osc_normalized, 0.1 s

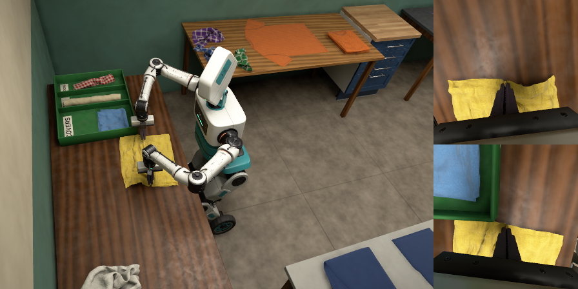R 437 -170 17, 0 0 -100, -99 11 0, 2. L 471 165 18, 1 0 -100, 99 -10 1, 2. Base. Camera 690 1252 1606, -32 -59 -74, -93 34 12

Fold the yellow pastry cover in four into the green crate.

[0.006, 0.009, 0.053, -0.006, -0.023, 0.001, 1.00, -0.002, 0.007, 0.060, -0.006, -0.023, 0.010, 1.00, 0.000, 0.000, 0.000]
